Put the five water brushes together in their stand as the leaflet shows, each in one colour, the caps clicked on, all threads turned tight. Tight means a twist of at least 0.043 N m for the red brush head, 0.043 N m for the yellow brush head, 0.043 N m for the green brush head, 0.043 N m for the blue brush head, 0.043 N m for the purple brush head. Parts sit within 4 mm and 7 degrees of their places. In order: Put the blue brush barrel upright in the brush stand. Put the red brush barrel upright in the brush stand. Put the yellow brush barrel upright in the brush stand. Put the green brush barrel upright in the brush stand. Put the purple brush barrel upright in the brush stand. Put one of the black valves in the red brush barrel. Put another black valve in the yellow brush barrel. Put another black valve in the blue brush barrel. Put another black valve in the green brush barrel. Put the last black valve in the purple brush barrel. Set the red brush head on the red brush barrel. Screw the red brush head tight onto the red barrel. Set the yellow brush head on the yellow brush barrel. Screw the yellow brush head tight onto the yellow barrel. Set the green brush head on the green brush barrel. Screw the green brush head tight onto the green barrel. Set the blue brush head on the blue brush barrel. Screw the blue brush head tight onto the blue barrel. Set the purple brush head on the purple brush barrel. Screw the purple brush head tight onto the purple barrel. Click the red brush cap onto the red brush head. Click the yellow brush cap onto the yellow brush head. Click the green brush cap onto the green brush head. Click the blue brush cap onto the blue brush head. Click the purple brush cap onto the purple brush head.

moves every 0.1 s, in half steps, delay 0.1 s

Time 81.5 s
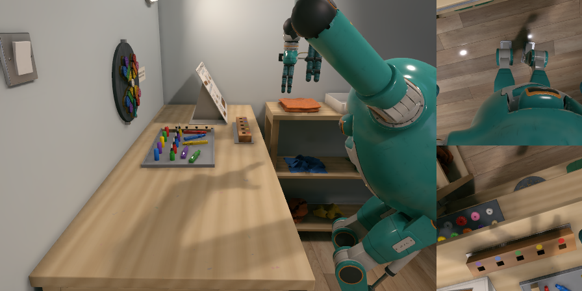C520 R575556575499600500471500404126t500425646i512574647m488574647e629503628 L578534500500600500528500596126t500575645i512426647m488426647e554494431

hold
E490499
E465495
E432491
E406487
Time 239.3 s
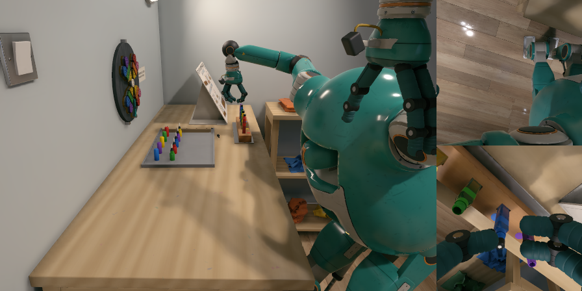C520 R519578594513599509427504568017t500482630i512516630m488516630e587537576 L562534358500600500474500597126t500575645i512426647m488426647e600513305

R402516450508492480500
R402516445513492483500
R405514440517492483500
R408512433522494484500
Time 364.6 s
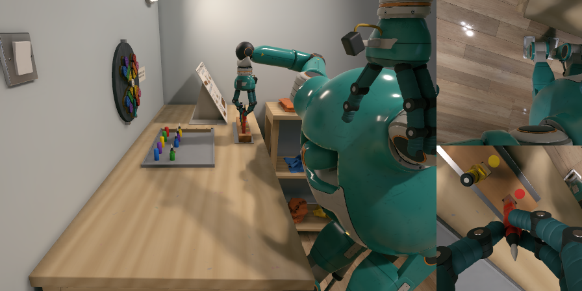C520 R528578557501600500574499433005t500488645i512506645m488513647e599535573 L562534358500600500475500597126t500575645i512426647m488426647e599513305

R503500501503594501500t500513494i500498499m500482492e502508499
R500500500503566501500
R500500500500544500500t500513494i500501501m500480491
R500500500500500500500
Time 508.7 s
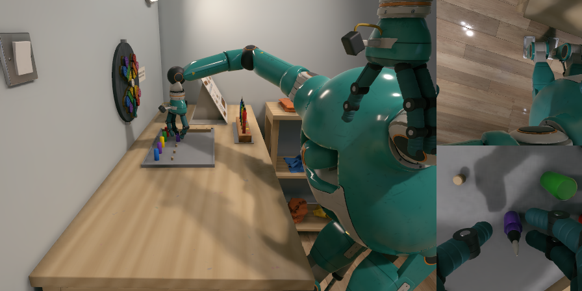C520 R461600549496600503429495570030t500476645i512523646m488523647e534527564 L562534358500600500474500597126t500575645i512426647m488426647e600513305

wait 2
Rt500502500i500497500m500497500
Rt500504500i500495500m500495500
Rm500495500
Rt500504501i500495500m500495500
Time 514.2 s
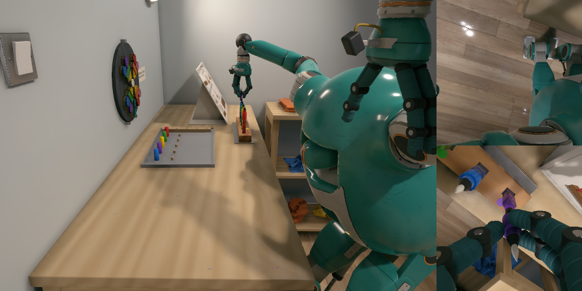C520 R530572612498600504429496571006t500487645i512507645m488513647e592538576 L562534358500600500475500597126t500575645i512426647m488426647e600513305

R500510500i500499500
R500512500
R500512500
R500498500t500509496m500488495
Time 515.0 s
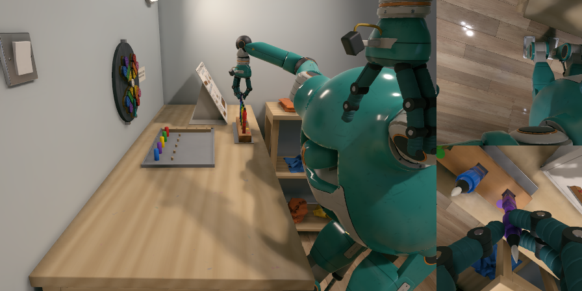C520 R530574612498600504429496571006t500488645i512508646m488513647e593539576 L562534358500600500474500597126t500575645i512426647m488426647e600513305

hold
R500490500t500508497i500499500m500488495
R500480500
R500476500
R499478498
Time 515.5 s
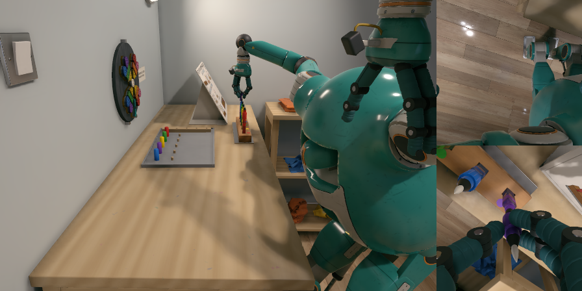C520 R530572612498600504429496571006t500487645i512508646m488513647e592538576 L562534358500600500474500597126t500575645i512426647m488426647e600513305

R500486500
hold
hold
hold
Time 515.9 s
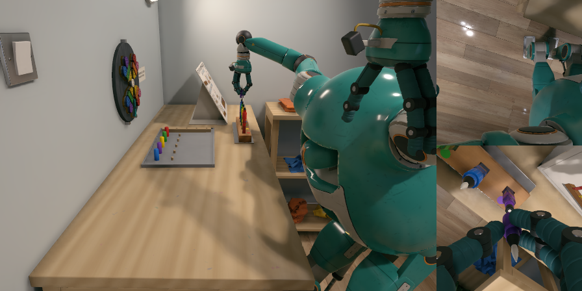C520 R530569612498600504429496571006t500487645i512508646m488513647e592536576 L562534358500600500474500597126t500575645i512426647m488426647e600513305

hold
R499504498501500497500
R499508498
R498510501
R500510500
R500512500
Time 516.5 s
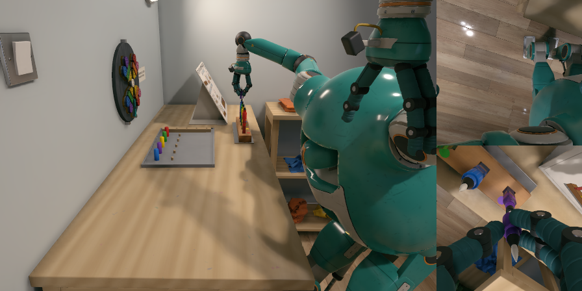C520 R530570612500600504429497571006t500487645i512508646m488513647e591537576 L562534358500600500474500597126t500575645i512426647m488426647e600513305

R500512500
R500512500
R500512500
R500512500
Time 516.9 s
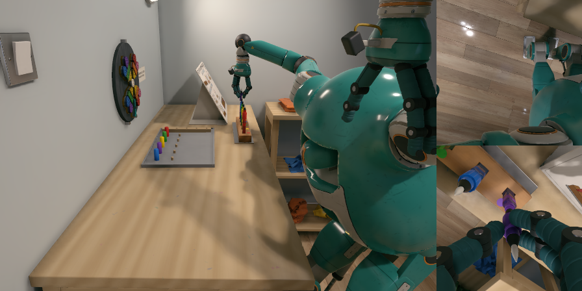C520 R529573612500600504429497571006t500487645i512508646m488513647e592538576 L562534358500600500474500597126t500575645i512426647m488426647e600513305

R500512500
R500510500
R500510500
R500512500
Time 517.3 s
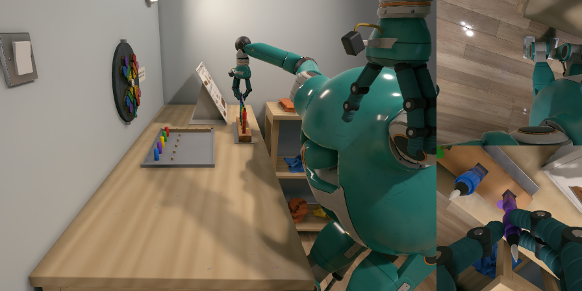C520 R530575612500600504429497571006t500487645i512508646m488513647e593539576 L562534358500600500474500597126t500575645i512426647m488426647e600513305

R500512500
R500500500i500497499
Rt500510496m500487494
hold
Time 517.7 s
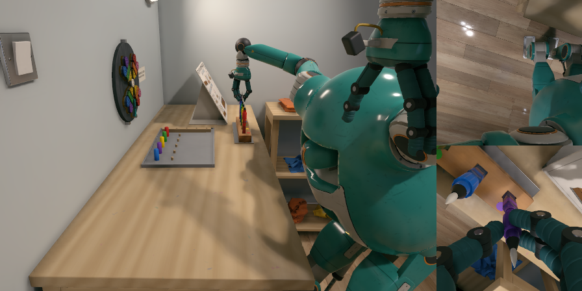C520 R530576612499600504429496571006t500487645i512508646m488513647e593539576 L562534358500600500474500597126t500575645i512426647m488426647e600513305

hold
hold
hold
hold
R500500500500512500500
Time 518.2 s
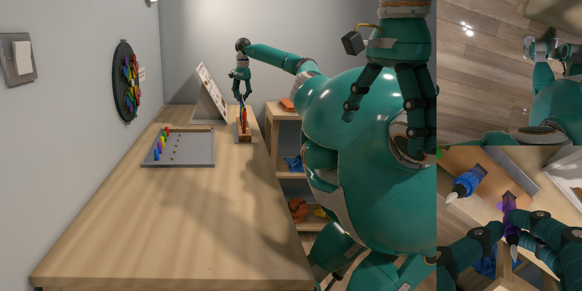C520 R529576612499600504429497571006t500487645i512508646m488513647e593539576 L562534358500600500474500597126t500575645i512426647m488426647e600513305

R500502500500532500500
R500502500502554499500
R498502501502574499500
R497502499501586502500
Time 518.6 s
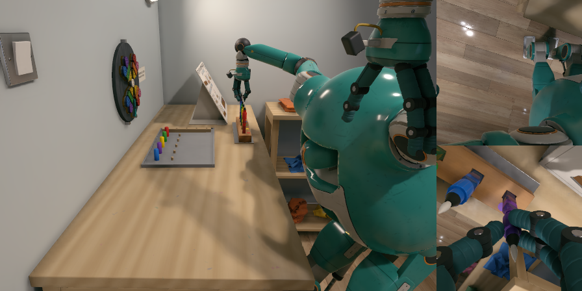C520 R530577612501600505447497585006t500487645i512508646m488513647e592539576 L562534358500600500474500597126t500575645i512426647m488426647e600513305

R497502499501590502500t500511495i500496498m500486494
R500502500502590499500t500512495m500485494
R500502500502588499500
R498502501503588501500
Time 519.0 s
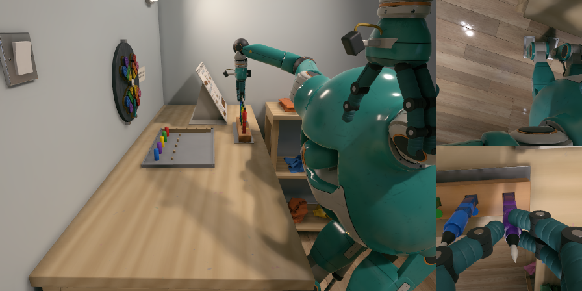C520 R529577612503600504509496600006t500488645i512507646m488513647e591538576 L562534358500600500474500597126t500575645i512426647m488426647e600513305

R499502503501588502500
R499502503500588500500
R501502502502590499500
R500502500502590499500
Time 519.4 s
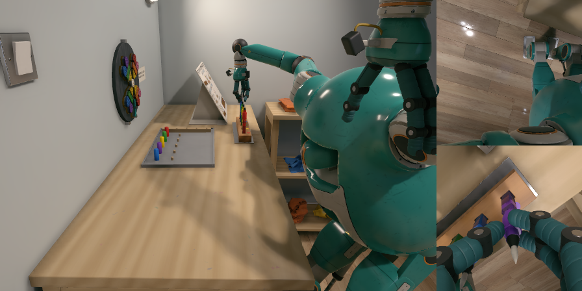C520 R529577612504600501568496573005t500488645i512507646m488513647e589537576 L562534358500600500474500597126t500575645i512426647m488426647e600513305

R501502502501590502500
R499502503501588502500
R501502502502588499500
R501502502502588499500
